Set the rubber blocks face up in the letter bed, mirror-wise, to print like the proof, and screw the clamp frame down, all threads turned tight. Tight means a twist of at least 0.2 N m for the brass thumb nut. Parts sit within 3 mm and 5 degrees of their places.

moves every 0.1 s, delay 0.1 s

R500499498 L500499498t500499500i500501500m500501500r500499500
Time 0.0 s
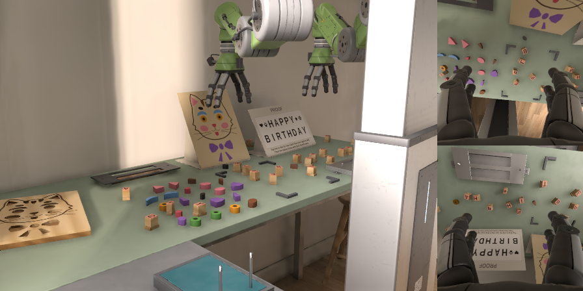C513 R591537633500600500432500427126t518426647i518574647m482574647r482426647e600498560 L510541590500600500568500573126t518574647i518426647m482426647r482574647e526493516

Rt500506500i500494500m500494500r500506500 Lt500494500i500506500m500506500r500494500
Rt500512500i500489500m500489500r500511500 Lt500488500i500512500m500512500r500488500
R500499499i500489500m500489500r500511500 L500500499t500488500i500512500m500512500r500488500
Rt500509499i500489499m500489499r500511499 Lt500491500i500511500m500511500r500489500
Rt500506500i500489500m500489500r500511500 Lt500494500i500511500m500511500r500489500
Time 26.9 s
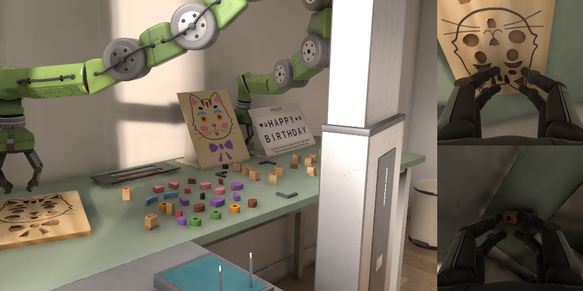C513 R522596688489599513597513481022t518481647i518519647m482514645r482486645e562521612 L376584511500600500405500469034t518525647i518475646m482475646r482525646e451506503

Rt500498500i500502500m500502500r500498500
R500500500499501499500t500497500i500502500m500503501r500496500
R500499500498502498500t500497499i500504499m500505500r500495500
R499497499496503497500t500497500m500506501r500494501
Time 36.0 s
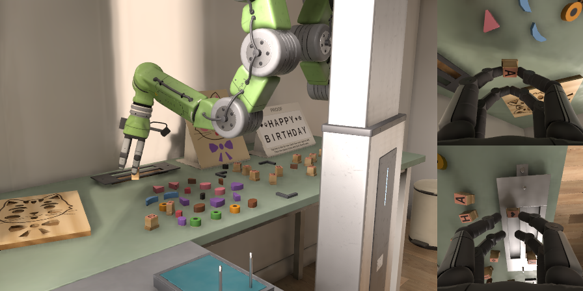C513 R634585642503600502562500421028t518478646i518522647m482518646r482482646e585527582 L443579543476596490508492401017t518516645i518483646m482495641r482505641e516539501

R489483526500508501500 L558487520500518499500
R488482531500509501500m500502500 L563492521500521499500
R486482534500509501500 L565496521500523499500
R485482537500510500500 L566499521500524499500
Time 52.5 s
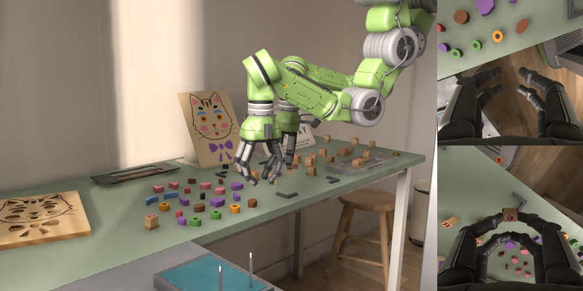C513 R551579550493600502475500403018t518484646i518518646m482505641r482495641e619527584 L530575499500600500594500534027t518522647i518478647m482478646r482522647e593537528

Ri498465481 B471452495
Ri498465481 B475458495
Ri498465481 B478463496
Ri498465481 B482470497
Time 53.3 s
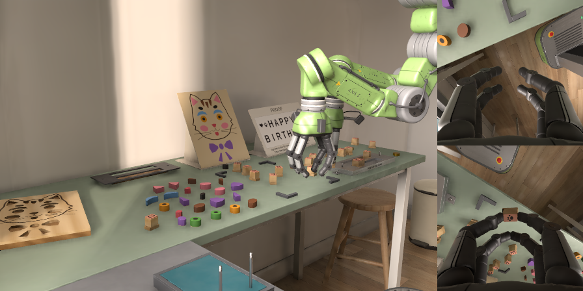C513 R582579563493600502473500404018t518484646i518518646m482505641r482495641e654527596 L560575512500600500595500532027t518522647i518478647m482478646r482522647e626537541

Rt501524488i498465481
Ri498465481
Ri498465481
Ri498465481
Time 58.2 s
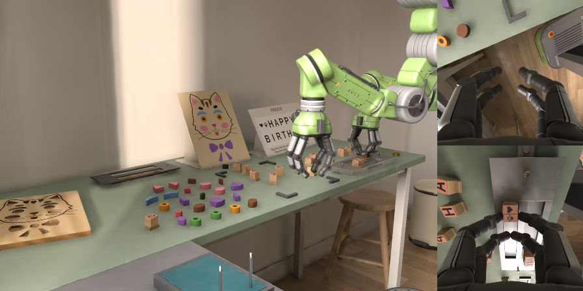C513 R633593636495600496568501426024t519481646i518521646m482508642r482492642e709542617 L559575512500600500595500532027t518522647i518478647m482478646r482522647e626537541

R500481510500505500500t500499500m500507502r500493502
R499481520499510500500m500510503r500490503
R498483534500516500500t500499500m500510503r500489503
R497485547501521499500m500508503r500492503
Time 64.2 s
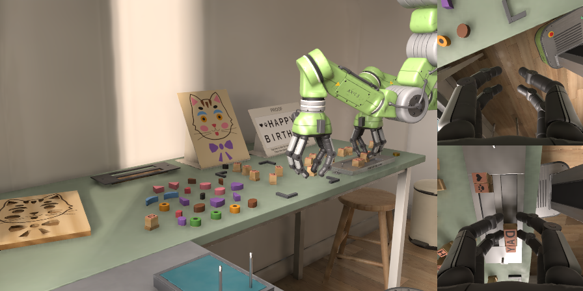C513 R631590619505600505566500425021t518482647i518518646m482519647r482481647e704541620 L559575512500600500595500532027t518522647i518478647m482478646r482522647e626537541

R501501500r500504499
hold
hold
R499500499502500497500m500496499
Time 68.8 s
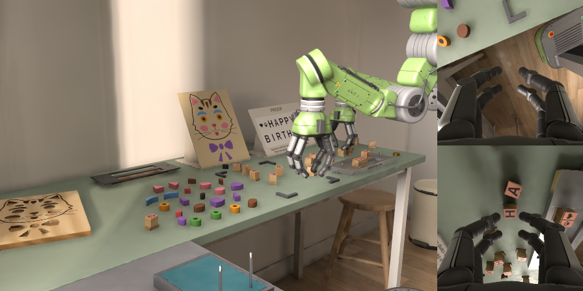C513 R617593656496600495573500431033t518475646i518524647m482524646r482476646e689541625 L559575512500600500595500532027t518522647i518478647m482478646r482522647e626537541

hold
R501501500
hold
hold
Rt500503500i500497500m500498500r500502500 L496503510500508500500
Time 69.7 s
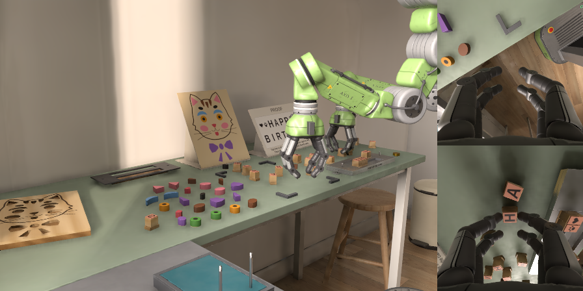C513 R618595656495600495572500431021t518482647i518519647m482517646r482483647e689541625 L554578522501600500600499505027t518522647i518478647m482478646r482522647e625538542

R501499500t500523487i500466481m500470483r500529483 L489511558500546501500
R501494499t500525487i500466481m500472484r500527484 L496509564500551501500
R502489498t500526488i500465481m500478488r500522488 L502507567500554501500
R502483496500501501500m500479488r500521488 L509505568500556501500
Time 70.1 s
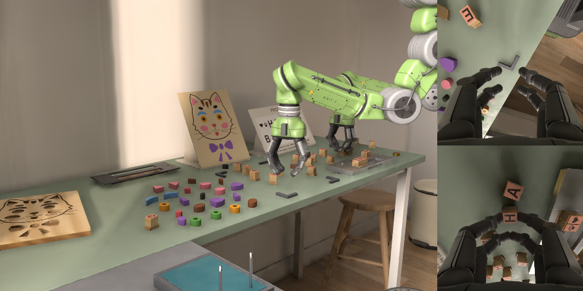C513 R617594656495600495572500431018t518484646i518517646m482505641r482495641e689541625 L549583544500600498586499448027t518522647i518478647m482478646r482522647e624538545

R503480494500502500500i500464481 L513503568501558501500
R503478492 L518501568501558501500
R504478489500501500500 L521499566501558502500
R506481485499502500500 L526497565502558502500
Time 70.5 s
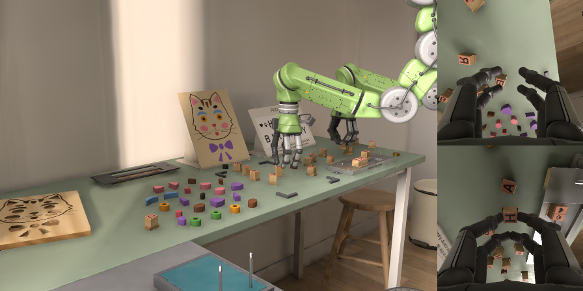C513 R618586654495600496571501430017t518484646i518517646m482505641r482495641e690540624 L554585572498600498520499402027t518522647i518478647m482478646r482522647e626538548

R507485482 L529495563502558501500
R508489479500502500500 L532495562502558501500
R509493477500502500500 L533495561502558501500
R510498476500502499500 L534496559502556500500
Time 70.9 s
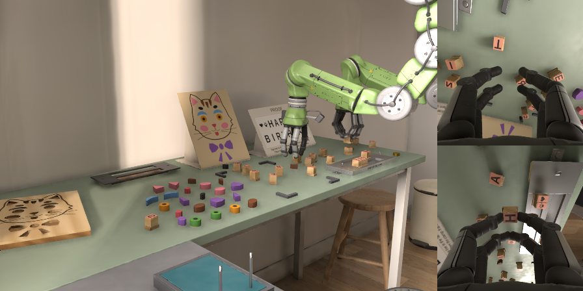C513 R621579645494600496569501428017t518484646i518517646m482505641r482495641e695540621 L566583602496600503433499426027t518522647i518478647m482478646r482522647e626537553

R510501477499502499500 L535497559502554500500
R510505478499502500500 L534499556502551500500
R510508479 L533502552502548499500
R508511482500501500500 L530507546502541499500
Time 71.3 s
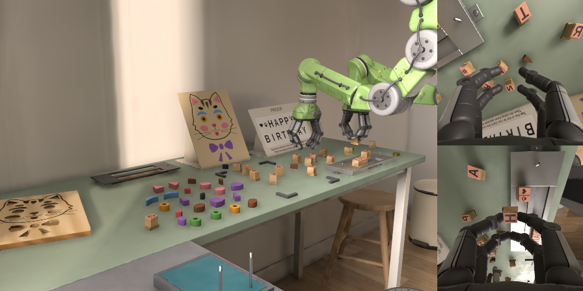C513 R625580637495600496567500426017t518484646i518517646m482505641r482495641e699540620 L578583624498600505401499485027t518522647i518478647m482478646r482522647e624535560

R506512486 L525511538502533499500
R504510492 L517514526501523500500
R502508496 L511514515501514500500
R503510499 L505509506501506500500
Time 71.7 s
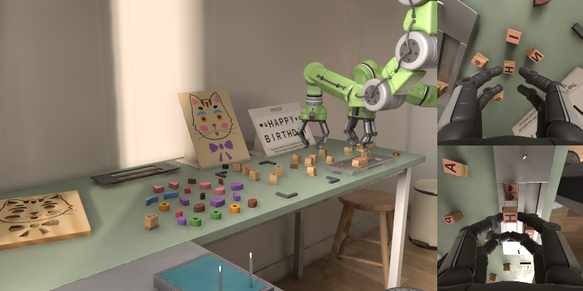C513 R627585631495600496566500425017t518484646i518517646m482505641r482495641e704541619 L588587640502600505406500533027t518522647i518478647m482478646r482522647e623533569

R504512501
R504510502 L500500499501500500500
R503506502
hold
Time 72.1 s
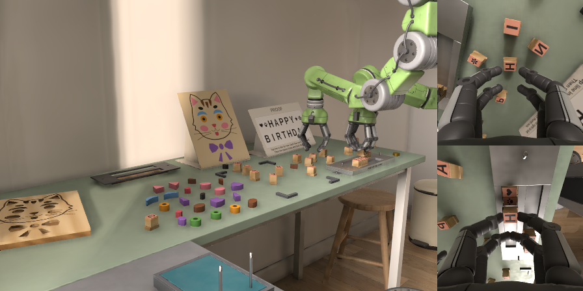C513 R628589632495600496566500425017t518484646i518517646m482505641r482495641e705542618 L590590642503600506408500539027t518522647i518478647m482478646r482522647e623534570

hold
R501500499
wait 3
R500500499 L501499498
L500499498
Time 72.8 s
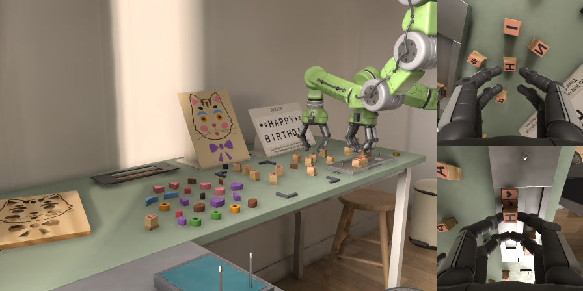C513 R629590632495600496566500425017t518484646i518517646m482505641r482495641e706542618 L590590642503600506408500538027t518522647i518478647m482478646r482522647e623534570

hold
hold
hold
R500501499500501499500 L501506499t500503500i500497500m500497500r500503500
R500502499501502499500 L501512499
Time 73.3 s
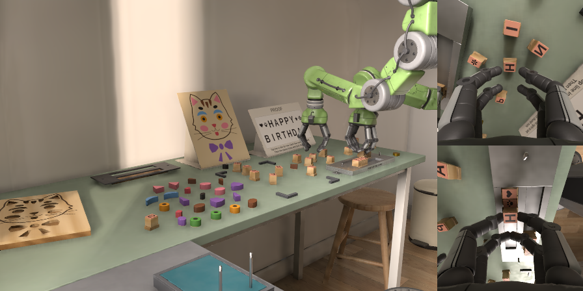C513 R629590632495600496566500425017t518484646i518517646m482505641r482495641e706542618 L589590642503600506408500538027t518522647i518478647m482478646r482522647e623534570

R500505499 L501514499m500497500r500503500
R501506500 L501510500
R502505501 L501505500
R503504502
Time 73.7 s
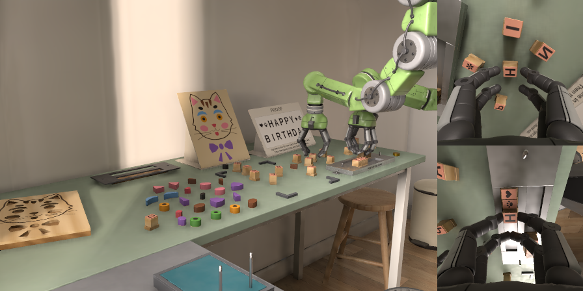C513 R629592632496600496565500424017t518484646i518517646m482505641r482495641e706542618 L590595642503600506408500538033t518525647i518475647m482475647r482525647e623535569

hold
hold
R501500499
hold
Rt501519491i500471486m500484491r500516491 Lt500496500i500504500m500503500r500497500
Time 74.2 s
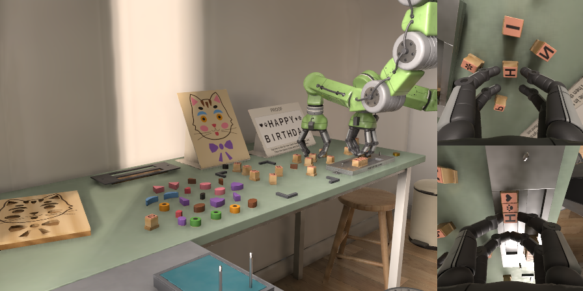C513 R629593633495600496565500424017t518484646i518517646m482505641r482495641e706542618 L590595642503600506408500538033t518525647i518475647m482475647r482525647e623535569

Rt500507498i500490497m500494498r500506498 Lt500491500i500509500m500508500r500492500
R501499500500500499500t500499500i500501500m500501500r500499500 Lt500496500i500503500m500503500r500497500
Rt500499500i500501500m500501500r500499500 Lt500492497i500512496m500512496r500488496
R500500500500500500500t500499500i500501500m500501500r500499500 Lt500484493i500524489m500523490r500477490
R500500499t500498500i500501500m500502500r500498500 Lt500475487i500535481m500534482r500466482
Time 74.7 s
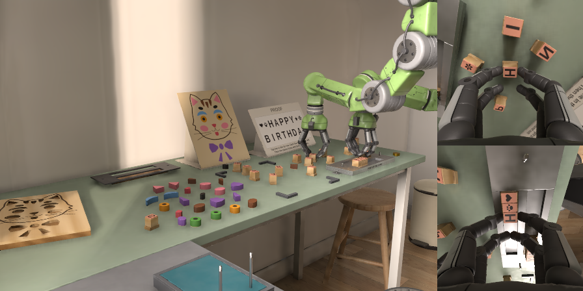C513 R629593633496600496565500424022t518482647i518520647m482507642r482493642e706542618 L590595642503600506408500538022t518519647i518481647m482481646r482519646e623535569

R500498499t500497500i500503500m500503500r500497500 L501497498t500475488i500535481
R501491499 L505483495500503500500t500475488m500521489r500479489
R501485501500501500500i500502500m500506501r500495501 L510468491500506500500m500520489
R502482508500502500500i500500499m500508503r500492503 L520461484500509500500i500535481
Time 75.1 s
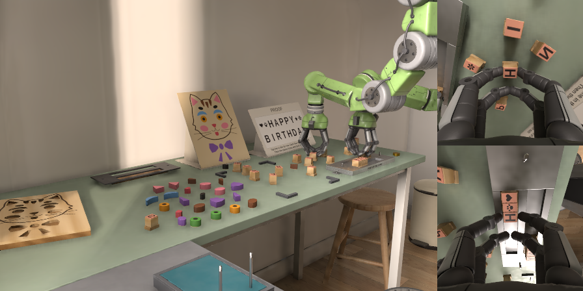C513 R629591633496600496565500424027t518479647i518522647m482510642r482490642e706542618 L591591641503600506409500541017t518516645i518483645m482495641r482505641e624534568

R503482518500504500500i500499500m500509503r500491503 L529462477500512500500
R502484530500507500500m500508503r500492503 L540472473499514500500
R500488538500509500500t500499500r500494502 L548484473499515500500
R496493542500510501500m500504501 L555496476499515499500
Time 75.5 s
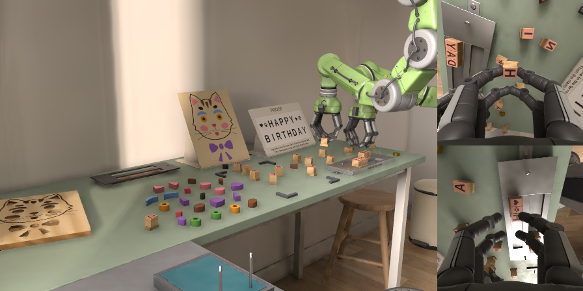C513 R630584642495600496559499419027t518479647i518522647m482519646r482481646e702541619 L604577632503600506417499556017t518516645i518483645m482495641r482505641e631533557

R493499541500510501500 L558504480499515499500
R491505537501510500500 L557512484499513499500
R490510531501509500500 L552518487499511499500
R492514521501506500500 L539520491499508499500
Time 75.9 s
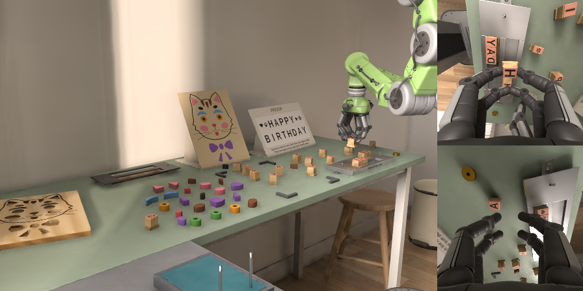C513 R627585659494600496547499412028t518478647i518521647m482522646r482479646e694541623 L627580624504600505430499571017t518516645i518483645m482495641r482505641e635535546

R495514512501504500500 L524519494500505499500
R498509504 L510517495
L502515495
L498510496
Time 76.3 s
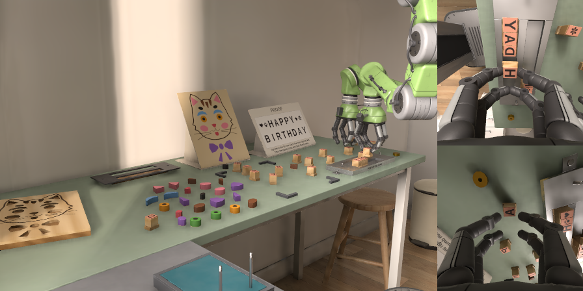C513 R624590664494600497542499409028t518478647i518521647m482522646r482479646e692541625 L635587622504600504434500575017t518516645i518483645m482495641r482505641e636537544

L498506497
hold
R500500500
hold
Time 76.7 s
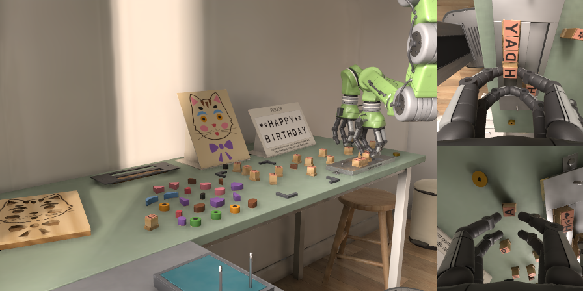C513 R624590663494600497542500409028t518478647i518521647m482522646r482479646e692541625 L634590621505600504434500575017t518516645i518483645m482495641r482505641e636537542

hold
R501506500t500497500i500503500m500503500r500496500 L501502500
R501512500 L501504500500499500500
R501513499i500503500r500497500 L501506500
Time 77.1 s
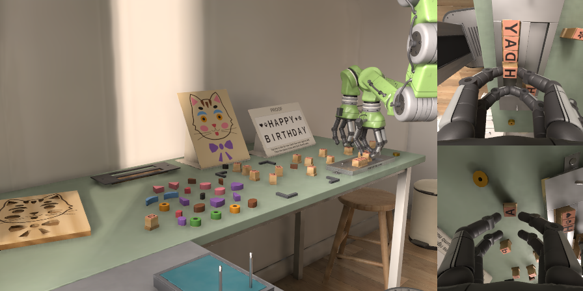C513 R624591664494600497543500409028t518477647i518522647m482522646r482478646e692541625 L635590622505600505434500575017t518516645i518483645m482495641r482505641e636538543

R501510499500500501500 L500506499
L499506497502500502500
R501501500 L499504496504500503500
L500501496
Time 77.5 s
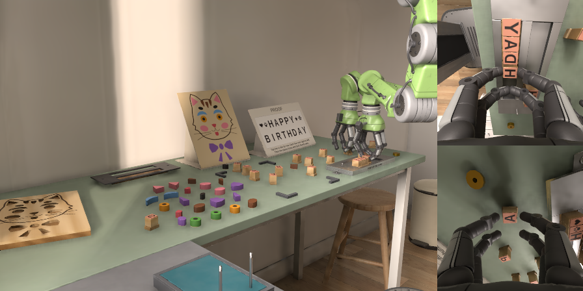C513 R625595664494600497543500409034t518475647i518525647m482525646r482475646e693542624 L634593621504600505434499575017t518516645i518483645m482495641r482505641e636538542

hold
hold
hold
Rt500505500i500494500m500495500r500505500 L501499499501500501500t500487495i500519493m500511495r500489495
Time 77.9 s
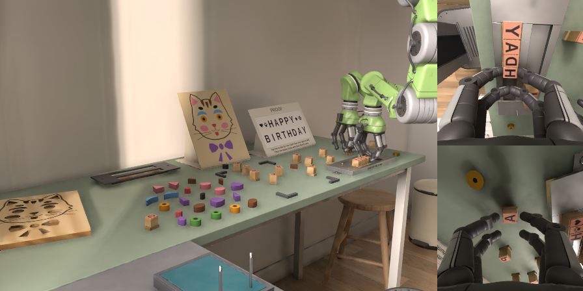C513 R625595664493600497543500409034t518475647i518525647m482525646r482475646e693542624 L634593621502600508434496575017t518516645i518483645m482495641r482505641e636538539

R500499499t500511500i500489500m500490500r500511500 L501499498502500502500t500501500i500501500m500501500r500499500
Rt500511500i500489500m500489500r500511500 L501499498502500502500i500499500m500499500r500501500
Rt500506498i500490497m500491498r500510497 L501500499502500502500t500501500i500499500m500499500r500501500
Rt500514493i500478489m500481491r500519490 Lt500501499i500498499m500499499r500502499
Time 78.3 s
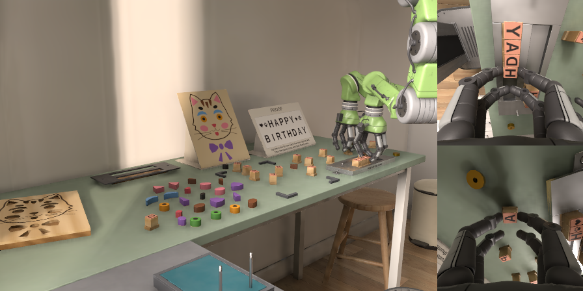C513 R624595664493600497543500409020t518482647i518519648m482516646r482484647e693542624 L634593621500599510434493574022t518519646i518481646m482493642r482507642e636538538

R501498499t500522488i500466480m500472483r500529483 L501498499t500502500i500498500m500498500
R501491498500499500500t500525487i500466480m500474484r500525485 L501492499
R501482496500498500500t501526487i500465481m500478488r500521488 L499485499i500499500m500498500r500502500
R501475491500496500500 L492482495500499500500m500492502r500509503
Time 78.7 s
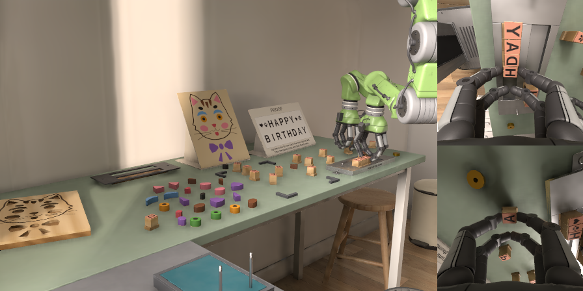C513 R625594664493600497543500410018t518483646i518516646m482506641r482495640e693542624 L634592621499599511434492574025t518520646i518479646m482492642r482508642e636538537

R501472485500495500500 L482482491500498500500t500501500m500490503r500511504
R500473478500494500500 L468484486499497500500t500501501i500499501m500490504r500510504
R499478470500493499500 L456486481498496500500m500493503r500507503
R498486463500492499500e502499497 L446490477496495500500m500496502e508490501
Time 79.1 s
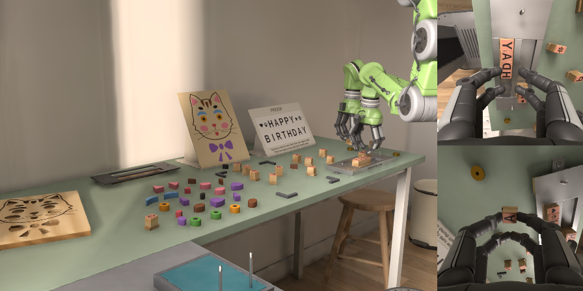C513 R625583658493600497549501413017t519483646i518516646m482505642r482495641e694541623 L627585617500599511432492573026t518521646i518479646m482483645r482518645e637536536

R498492459500492500500e507502493 L440494475494495500500m500497501
R498499457499492500500e509502494 L438499475494495500500
R499505458499492500500e509502495 L439503475494494501500r500501500
R499511462499493500500e508503496 L445508477496495501500
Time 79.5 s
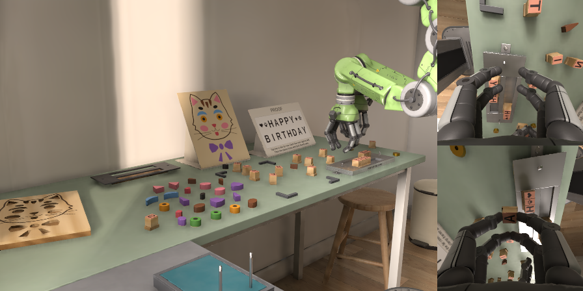C513 R624579639494600496560501420017t519483646i518516646m482505642r482495641e698541620 L600582606501600504426498567027t518521647i518478647m482478647r482521647e639533540

R499514468499494500500e508502498 L453513479497496501500
R500514479 L466517485498497501500
R501512489499498500500 L479517491
R503512497 L491511496
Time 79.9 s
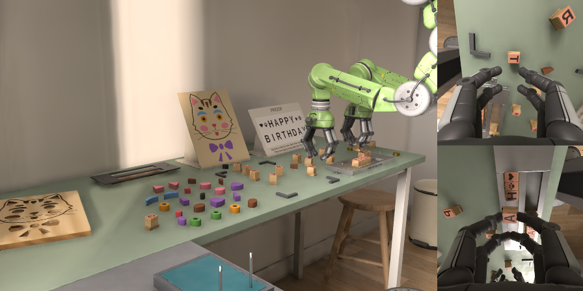C513 R623585628495600496565500424017t519483646i518516646m482505642r482495641e700542619 L582588598501600500423501563027t518521647i518478647m482478647r482522647e636534545

R505513501
R505510503
R503506502
hold
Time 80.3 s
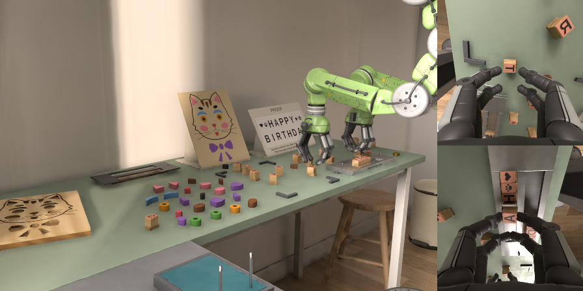C513 R625589628495600495566500425017t519483646i518516646m482505642r482495641e702542619 L581590597501600500423500563027t518521647i518478647m482478647r482522647e636534545

Rt499526487i501465481r500521488
Ri501465481
R501500500i502465481
R501500500501500501500i502465481 L501501500t500503500i500498500m500498500r500502500
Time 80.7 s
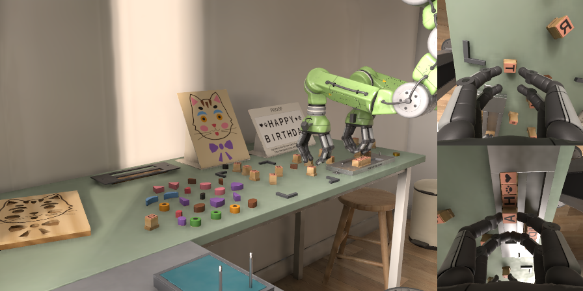C513 R625590628495600495566500425017t518483646i518516646m482505642r482495641e702542619 L581590597500600500423500563027t518521647i518478647m482478647r482522647e636534545

R502501500501498501500i502465481 L502506500i500497500m500497500r500503500
R502503499501496501500i502465481 L502512500500501501500
R502505499501497501500i502465481 L502512499
R502506500i502465481 L501510499
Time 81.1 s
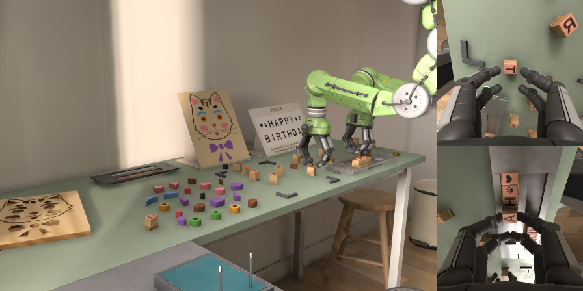C513 R625591629494600496568501427017t518483646i518516646m482505642r482495641e704543619 L581593598500600500423500564033t518524647i518475647m482476647r482524647e636535544

R502505502498500499500i502465481
R502503503497500498500i502465481 L501502500
R501501503497500498500i502465481
R501500501i502465481
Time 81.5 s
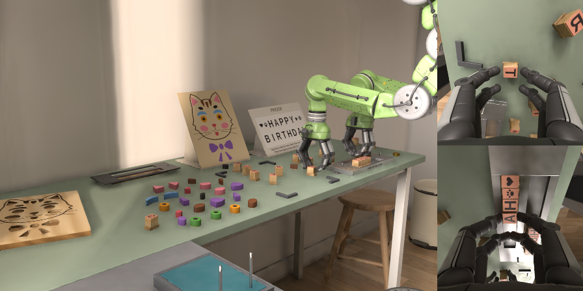C513 R626593629496600493568498427017t518483646i518517646m482505642r482495641e703543619 L581596597500600500423500564033t518524647i518475647m482475647r482525647e636536544

Ri502465481
Ri502465481
Ri502465481
Ri502465481
Rt500513495i501481493m500489495r500511495 Lt500494500i500506500m500506500r500494500
R500500501499500499500t501500500i500499500m500499500r500501500 Lt500489500i500512500m500511500r500488500
